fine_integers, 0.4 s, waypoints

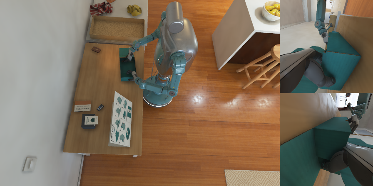R 453 -139 24, 75 -5 -65, 7 100 0, 0, tips 14 39 124, 22 50 125, 5 53 125. L 422 92 63, 66 -28 -70, -2 92 -39, 50, tips 15 -15 124, 21 -81 125, 4 -80 125. Base. Camera 499 929 1544, -10 -40 -91, -99 12 6
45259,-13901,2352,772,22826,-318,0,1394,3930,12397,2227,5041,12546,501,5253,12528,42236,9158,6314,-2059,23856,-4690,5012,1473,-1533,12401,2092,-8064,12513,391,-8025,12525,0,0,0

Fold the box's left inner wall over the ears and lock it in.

45236,-13956,1450,717,22699,-366,0,1845,6752,11091,1866,3174,11634,502,4375,12050,43102,9658,4314,-1203,23953,-2259,3843,1554,-2188,12384,2088,-7422,12479,392,-7608,12473,-5,55,0
